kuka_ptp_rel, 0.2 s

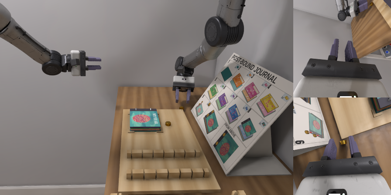R joints 10 2 -17 51 23 -101 22, 276 -153 50, -69 14 -71, 19 98 0, 36. L joints -1 49 -54 84 -14 51 128, 283 211 205, 26 -96 -6, -9 4 -99, 21. Torso joints 747. Base. Camera -688 86 452, 92 -8 -38, -7 -100 3

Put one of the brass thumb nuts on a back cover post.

R: PTP_REL {A1 0.44, A2 -0.29, A3 -0.12, A4 -1.70, A5 -0.16, A6 1.00, A7 -0.17}
